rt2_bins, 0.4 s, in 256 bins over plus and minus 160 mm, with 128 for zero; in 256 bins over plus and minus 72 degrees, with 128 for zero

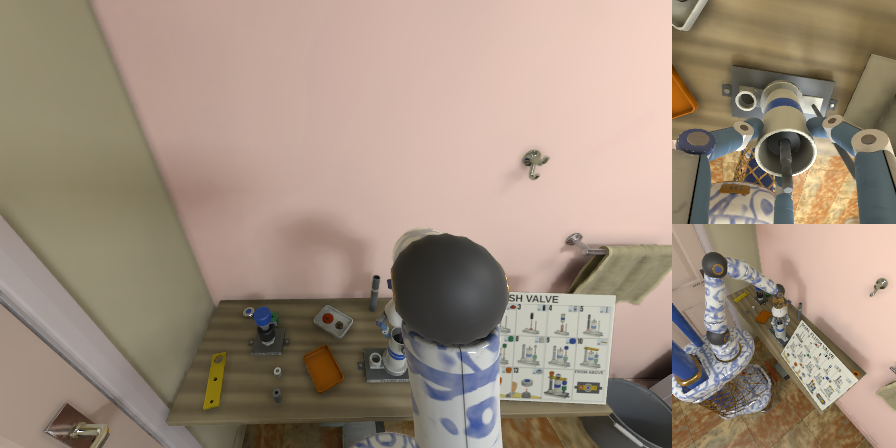R 421 -30 143, -2 -4 -100, -36 -93 5, 48, tips 0 -30 147, 28 16 146, -29 16 146. Base. Camera 29 150 775, 83 -1 -55, -2 -100 0

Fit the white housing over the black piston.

0 127 129 128 128 128 128 168 128 116 131 142 136 133 114 136 133 128 128 128
